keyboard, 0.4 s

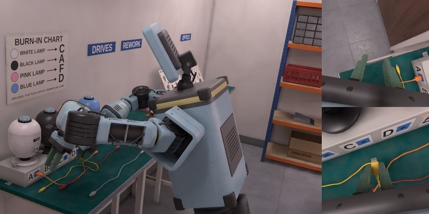R -317 745 1554, -44 86 26, 50 -1 87, 16. L -354 624 1203, -35 89 -29, -63 0 78, 34. Base. Camera 807, 3 28 96, 99 -10 0

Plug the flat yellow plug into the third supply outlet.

R> a23 f10 q6 x16
